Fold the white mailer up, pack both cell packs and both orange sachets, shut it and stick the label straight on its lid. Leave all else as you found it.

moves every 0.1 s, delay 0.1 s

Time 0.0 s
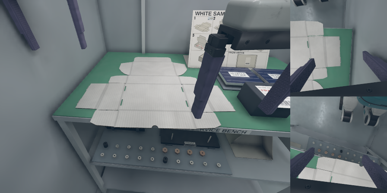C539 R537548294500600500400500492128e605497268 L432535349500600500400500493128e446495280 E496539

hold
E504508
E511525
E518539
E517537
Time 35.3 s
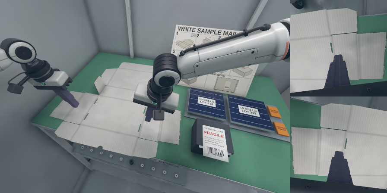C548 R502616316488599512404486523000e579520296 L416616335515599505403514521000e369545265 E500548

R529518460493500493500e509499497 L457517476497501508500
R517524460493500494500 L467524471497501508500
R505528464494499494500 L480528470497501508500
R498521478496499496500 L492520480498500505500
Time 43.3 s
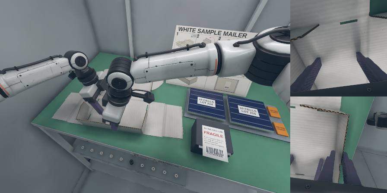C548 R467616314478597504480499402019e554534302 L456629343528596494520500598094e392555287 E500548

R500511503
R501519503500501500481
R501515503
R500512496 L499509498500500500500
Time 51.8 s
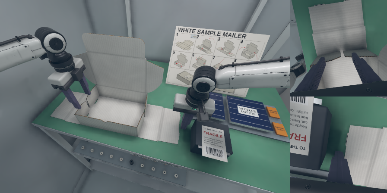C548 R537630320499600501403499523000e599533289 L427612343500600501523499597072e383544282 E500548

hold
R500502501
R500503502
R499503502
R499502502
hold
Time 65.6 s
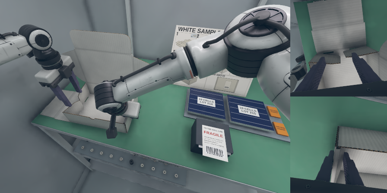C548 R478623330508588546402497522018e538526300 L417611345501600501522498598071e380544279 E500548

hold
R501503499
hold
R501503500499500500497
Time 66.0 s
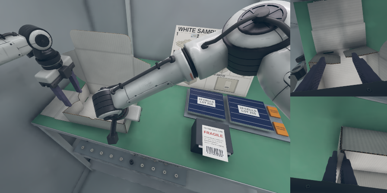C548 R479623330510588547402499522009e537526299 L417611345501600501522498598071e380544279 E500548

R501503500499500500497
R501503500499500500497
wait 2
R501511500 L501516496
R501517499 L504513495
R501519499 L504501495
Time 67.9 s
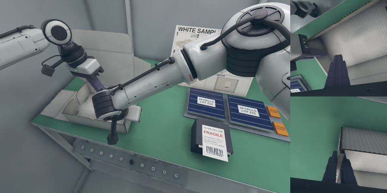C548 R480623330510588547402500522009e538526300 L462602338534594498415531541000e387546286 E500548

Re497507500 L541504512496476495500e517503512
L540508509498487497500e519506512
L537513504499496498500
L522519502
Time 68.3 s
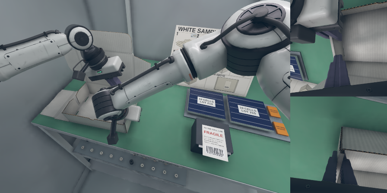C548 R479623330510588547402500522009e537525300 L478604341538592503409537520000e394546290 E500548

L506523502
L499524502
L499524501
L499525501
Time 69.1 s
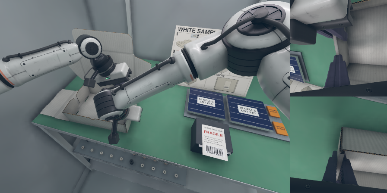C548 R480623331509588547402499521009e538526300 L482609342540591503410539520000e397551292 E500548

R507504501 L483483506502500504500e493485498
R514504503 L470488509503500505500e490486496
R522504506 L468497513502500506500e492492496
R528504508 L472501515502500507500e496494498
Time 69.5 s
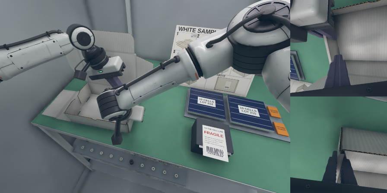C548 R483623331509588547402499521009e540525300 L473604344534594505408532521000e395546291 E500548

R531504509 L475501516503500507500e498494499
R530504508 L476500516503500506500e498495499
R529504508499502500500 L476500516503500506500e499494500
R530504509 L476500516502500506500
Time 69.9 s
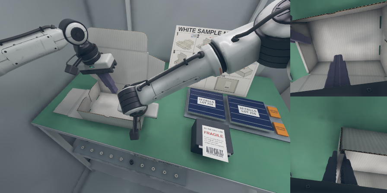C548 R497623334509588547402499521009e553522301 L460604351524597509405522522000e394543290 E500548

R531504509 L476500516502500506500
R531504508 L476501515503500507500
R530504508e522495497 L476500516503500507500
R530504508e521498497 L475499517503500506500
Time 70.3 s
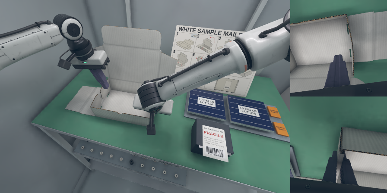C548 R509623338510588547402499522009e563520300 L449604358515598513403511523000e394541290 E500548

R530504508e531507497 L476499516503500506500
R530504508e531512497 L476500516503500506500
R530504508499501500500 L477500516502500506500
R530504508e528509494 L476500517502500505500
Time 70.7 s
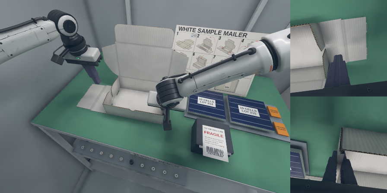C548 R520623341510588547402499522009e573522299 L440604364507598516403503523000e394540290 E500548

R530504508e531512492 L477501517
R528504508499501500500 L478504516
R519504505 L479519511
L481536505
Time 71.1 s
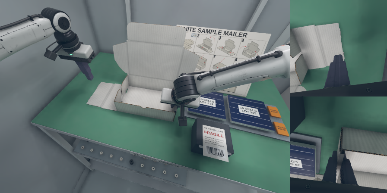C548 R531623344510588547403499522009e586524295 L429607371504598517403500524000e395541291 E500548

L487546502e498518497
L496547501e502517499
R502508500499501500500 L501538501
R502512500 L501526501
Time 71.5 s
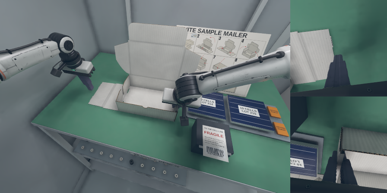C548 R531623344510588547403499522009e586524295 L425624372504598517403500523000e396548291 E500548

L500513501
R503513500 L500506501
hold
hold
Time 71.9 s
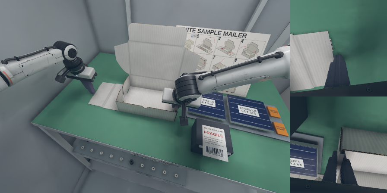C548 R531623345510588547403500523009e586525296 L426629372504598517403500523000e397551291 E500548

hold
hold
L501500501
L501499501
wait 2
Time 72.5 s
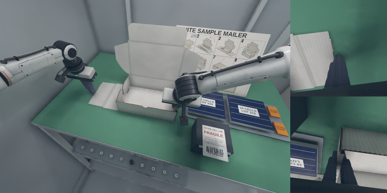C548 R531623345510588547403500523009e586525296 L426628372504598518403500523000e397551291 E500548

hold
L501504500
L502506498500499500500
L504505498
L505502499
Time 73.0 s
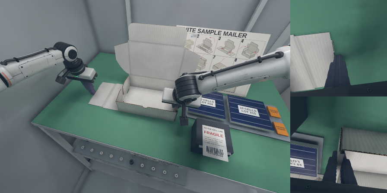C548 R532623345510588547403500523009e586525296 L426629371504598518403500522000e396551291 E500548

L506499500
L506495500
L507488500
L508483499
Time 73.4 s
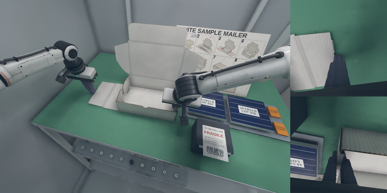C548 R532623345511588547403500523009e586525295 L426628371503598518402499522000e396551291 E500548

L512478498
L516474498
L521474497
L522477496499501498520e503487504
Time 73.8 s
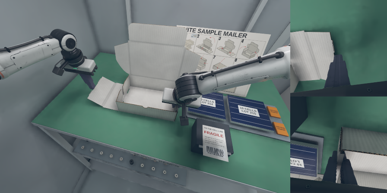C548 R532623345510588547403500523009e586525296 L431615370503598518402498522000e395545291 E500548

L509480500499501497500
L493483503498500496500
L491490504
L496497503
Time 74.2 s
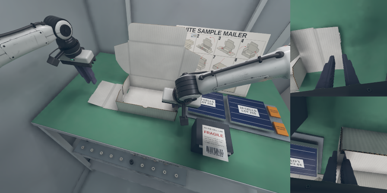C548 R532623345510588547403499523009e586525295 L430608370507598517403503522020e395542291 E500548

hold
hold
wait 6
L502522501499500497528
L505541500499500494500
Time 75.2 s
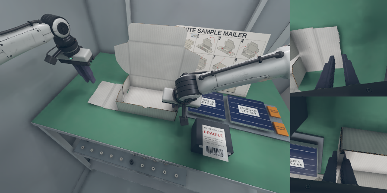C548 R531623345510588547403499523009e586525295 L430607370507598517403503522020e395542291 E500548

L508549500498501492500
L509544500498500492500
L511528499499500494500
L511509499500500497500
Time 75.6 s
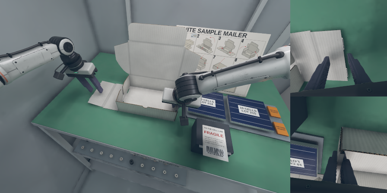C548 R531623345510588547403499523009e586525295 L433628369518597514404515522048e396553290 E500548

L511494500500500498500
L510487499e498490501
L515483498499501498500
L519482497499501497500
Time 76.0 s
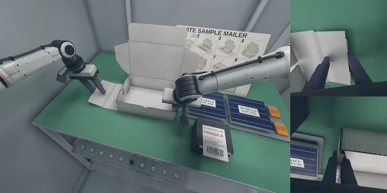C548 R532623345511588547403500523009e586525295 L436624369520597514404516522049e395550290 E500548

L522484496
L525487495498501496500
L525493496
L521497497499501498471
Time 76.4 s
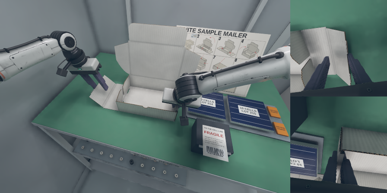C548 R532623345510588547403499523009e586525296 L442617367522597514404519522049e395548291 E500548

L510505499
L501512501
L499511501
hold
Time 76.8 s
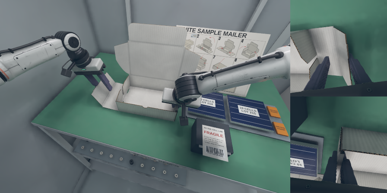C548 R531623345510588547403499523009e586525296 L446618366524596513405520523047e396549291 E500548

hold
L501502501500500500480
hold
hold
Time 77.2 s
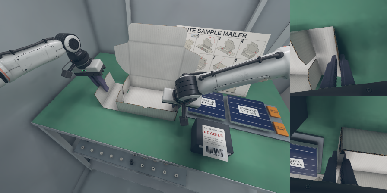C548 R532623345510588547403499523009e586525296 L446619366524596513405521522003e396550291 E500548

hold
L501500501500500501500
L504489500500500503500
L509477499501500504500
L515472498501501505500
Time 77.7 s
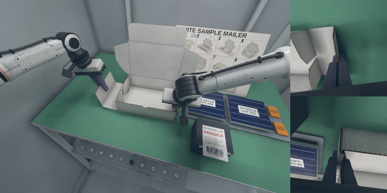C548 R532623345510588547403500523009e586525295 L447617366522597513404519522002e397549291 E500548

L522473497501501506500
L529476495501501507500e516483509
L533481494501501507500e521483511
L535488493501501507500e523486511
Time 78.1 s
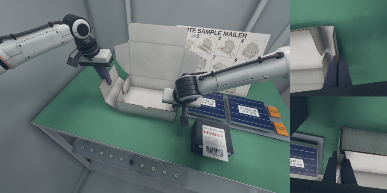C548 R532624345511588547403500523009e586525296 L455605364512598516403509522002e401542295 E500548

L534493493501501506500
L523498496
hold
hold
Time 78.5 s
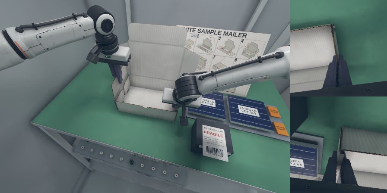C548 R531623345510588547403499523009e586525295 L467600361502598518403498522002e410537299 E500548

L502501501500500499518
hold
hold
hold
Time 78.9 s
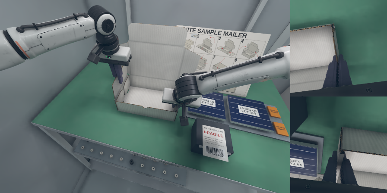C548 R531623345510588547403499523009e586525295 L467600361503598518402499522002e411537299 E500548

hold
hold
L496499502499500499527
L479486506499500498500
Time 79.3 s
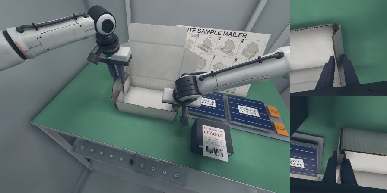C548 R531623345510588547403499523009e586525295 L468600361503598518403499522020e410537299 E500548

L460473511499500496500
L451478514498500494500
L449493514498500494500
L449507514498500494500
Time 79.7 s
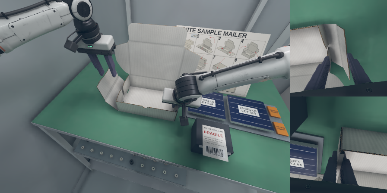C548 R532623345510588547403500523009e586525296 L453592365509598516403505522047e402535295 E500548

L450515514498500494500e481509489
L458529512498500494500e487511491
L471540508499500494500
L498542502499500494500
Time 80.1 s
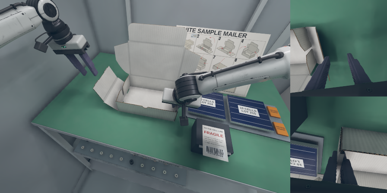C548 R532623345510588547403499523009e586525296 L431598370519597514404516522047e394539291 E500548

L523538497498500494500
L538530494498500493500
L541519492498500492500
L534503493498500492500
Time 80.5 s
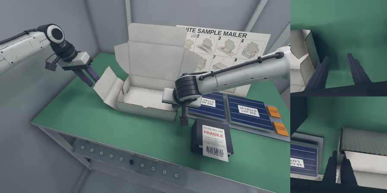C548 R531623345510588547403499523009e586525295 L440615368531595511407528522047e395550290 E500548

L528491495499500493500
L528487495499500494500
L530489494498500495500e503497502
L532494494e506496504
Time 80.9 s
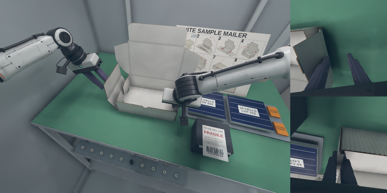C548 R532623345510588547403499523009e586525296 L451612365539592510409536521047e395550290 E500548

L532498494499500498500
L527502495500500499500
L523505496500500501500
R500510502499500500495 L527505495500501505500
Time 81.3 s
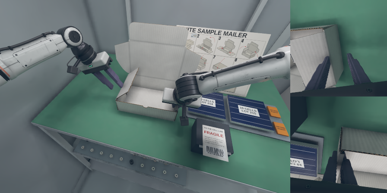C548 R532624344511588547403500523011e586525295 L463610362541591509410539520046e398550292 E500548

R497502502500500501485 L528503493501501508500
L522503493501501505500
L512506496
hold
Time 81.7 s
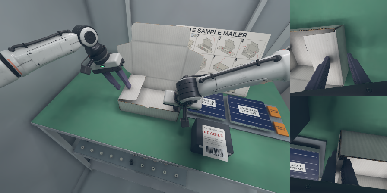C548 R533626344511588545403500524009e586526295 L472610360533594511407531522047e402548295 E500548

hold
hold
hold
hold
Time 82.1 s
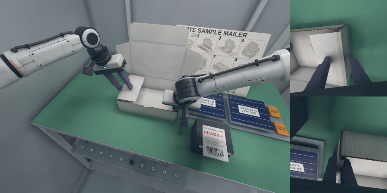C548 R532626344511588545403500524009e585526295 L473610360534593511407531522047e403548294 E500548

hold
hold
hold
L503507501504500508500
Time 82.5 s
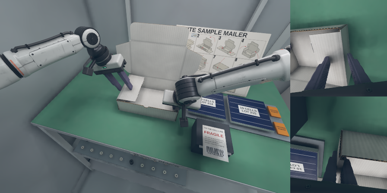C548 R532626344511588545403500524009e585526295 L473611360534593511407531522047e403548294 E500548

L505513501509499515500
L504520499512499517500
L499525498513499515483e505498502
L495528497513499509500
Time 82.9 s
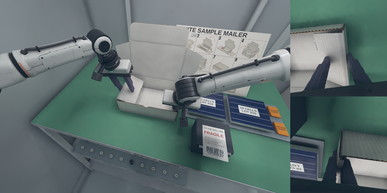C548 R532626344511588545403500524009e585526296 L474614360517596522403512523048e406546296 E500548

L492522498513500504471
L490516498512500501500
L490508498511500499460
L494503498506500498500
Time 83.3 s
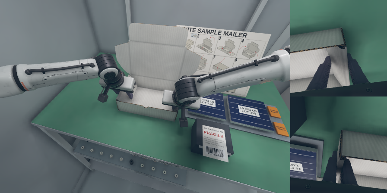C548 R532627344511588545403500523009e585526295 L472623359509591541403499523031e402549294 E500548

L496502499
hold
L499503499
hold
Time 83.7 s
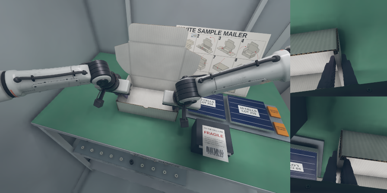C548 R532627344511588545403500523009e586526295 L469622359511588546402501522010e398549292 E500548

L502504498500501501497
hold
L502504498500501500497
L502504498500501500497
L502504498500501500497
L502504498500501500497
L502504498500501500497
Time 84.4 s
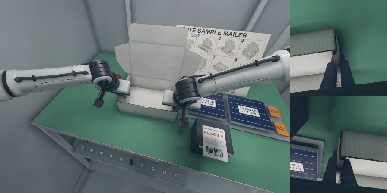C548 R532627344511588545403500523009e586526295 L469622359510588546403499522009e398549292 E500548

hold
L502504498500501500497
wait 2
R499498502500501500514 L502512498
R499492502 L502518498
R500477502 L502520498
R501460503 L501520498
R501452502e514471486
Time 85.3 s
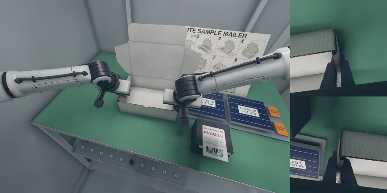C548 R532620344512588546403501523023e587521294 L470623360512587547403501523009e398550292 E500548

R500456503500500502477e510474487
R485468509497500505500e502485494
R470482516494499508500e490497504
R459493521494498510500e481506511
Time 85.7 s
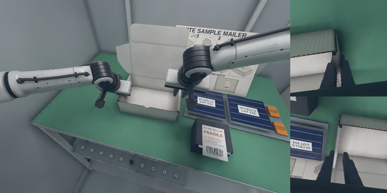C548 R530603346508589545403497523023e589514291 L470622360511587548403500523009e398550293 E500548

R454500524494498510500e475511514
R453502524494498510500e473514514
R453502524494498510500e472516513
R453502524494498510500
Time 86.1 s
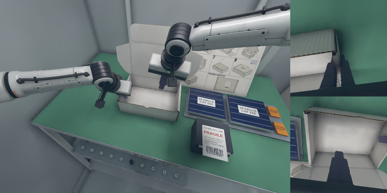C548 R508601356492594534404484521000e575520298 L470622360511587548403500523009e398550292 E500548

R453501524495499510500
R453502523495499511500
R454504523495498511500
R454509520495498510500
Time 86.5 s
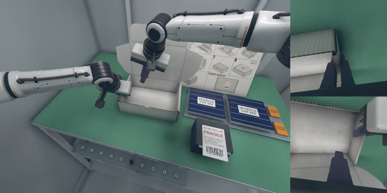C548 R487601365476594525407471521000e559530302 L470623360511587548403500523009e398550292 E500548

R456515516495499509500
R473520510497499506500
R491523505e490511499
R500524503
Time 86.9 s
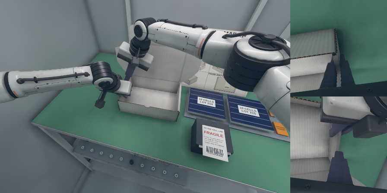C548 R473606370466592518410463522000e546538302 L470623360511587548403500523009e399550292 E500548

R500522502
R501522502
R501522502
hold
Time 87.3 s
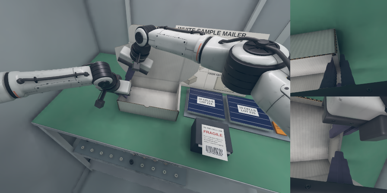C548 R472609371464591520411460521000e546540303 L470623361511587548403500523009e398551293 E500548

hold
R503500501 L498515498498500501514
R508482499 L498510498e501497501
R523477495 L499494496
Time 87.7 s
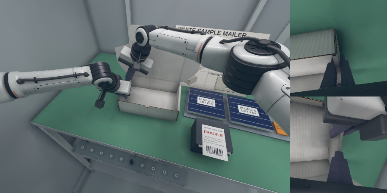C548 R473609370465592519410461521000e547539302 L470623360511587548403500523009e398550292 E500548

R542484490 L501474496
R550491488 L502453499
R548494489500499500540e549489493 L499454500499502502477
R537497492503496498540e536491493 L498470500500511507500
